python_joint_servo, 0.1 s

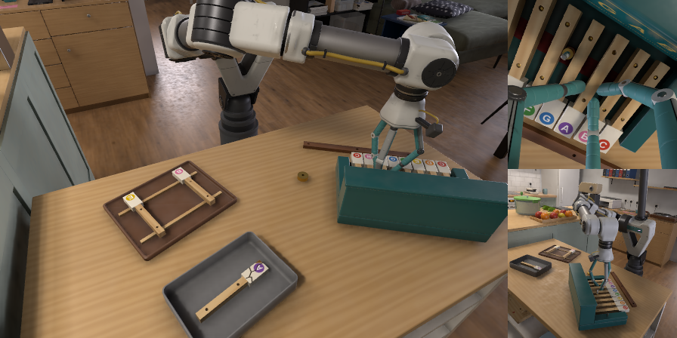R joints 129 3 -111 65 -61 81 -1, 641 131 49, 0 2 -100, -54 -84 -1, 14, tips 0 -16 200, 9 7 199, -10 7 199. Torso joints 139. Base. Camera 1036 -367 536, -70 29 -65, 39 92 0
arm.servo_j([2.258, 0.047, -1.944, 1.138, -1.064, 1.418, -0.012])
arm.gripper.move(0.014)
arm.move_thumb(0.000, -0.016, 0.200)
arm.move_index(0.009, 0.007, 0.199)
arm.move_middle(-0.010, 0.007, 0.199)
torso.move(0.139)
base.move(0.000, 0.000, 0.000)

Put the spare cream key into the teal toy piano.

arm.servo_j([2.254, 0.048, -1.945, 1.140, -1.067, 1.413, -0.011])
arm.gripper.move(0.000)
arm.move_thumb(0.000, -0.012, 0.198)
arm.move_index(0.008, 0.004, 0.198)
arm.move_middle(-0.009, 0.004, 0.198)
